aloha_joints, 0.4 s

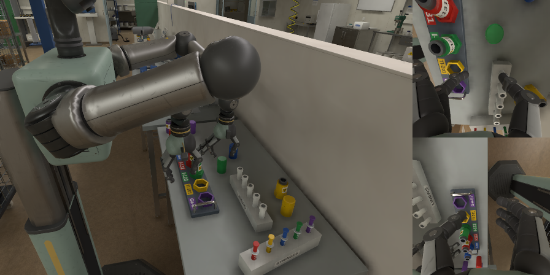R joints 115 25 -105 140 -70 11 21, 325 -88 220, 0 0 -100, -100 -7 0, 57, tips 0 -38 145, 23 36 146, 0 37 147, -23 36 146. L joints 102 21 -113 97 -72 12 -17, 518 98 149, -5 1 -100, 100 -3 -5, 56, tips 0 43 145, 23 -101 131, 0 -31 147, -23 -103 129. Torso joints 823. Base. Camera 248 -739 721, 20 85 -49, 98 -22 2
[1.789, 0.368, -1.971, 1.690, -1.252, 0.201, -0.299, 0.45, 0.000, 0.043, 0.145, 0.023, -0.101, 0.131, 0.000, -0.031, 0.147, -0.023, -0.103, 0.129, 2.010, 0.430, -1.838, 2.450, -1.218, 0.195, 0.365, 0.45, 0.000, -0.038, 0.145, 0.023, 0.036, 0.146, 0.000, 0.037, 0.147, -0.023, 0.036, 0.146, 0.823, 0.000, 0.000, 0.000]

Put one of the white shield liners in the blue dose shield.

[1.785, 0.085, -1.990, 1.344, -1.240, 0.336, -0.305, 0.27, 0.000, 0.030, 0.143, 0.023, -0.101, 0.131, 0.000, -0.016, 0.143, -0.023, -0.100, 0.131, 2.010, 0.431, -1.838, 2.452, -1.217, 0.194, 0.366, 0.45, 0.000, -0.038, 0.145, 0.023, 0.037, 0.146, 0.000, 0.036, 0.147, -0.023, 0.036, 0.146, 0.823, 0.000, 0.000, 0.000]
